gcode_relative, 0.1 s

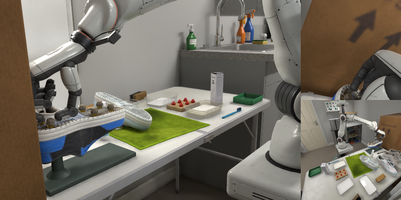R 457 529 861, 2 11 -99, 35 93 11, 9, tips 25 45 155, 25 89 157, 9 61 104, -14 58 92, -31 58 82. Base. Camera -164 844 1072, 66 -71 -24, -73 -68 -3

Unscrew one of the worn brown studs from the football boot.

G91 G1 X0.0 Y-0.2 Z-1.4 A-0.1 B-0.1 C-3.9 S8.4
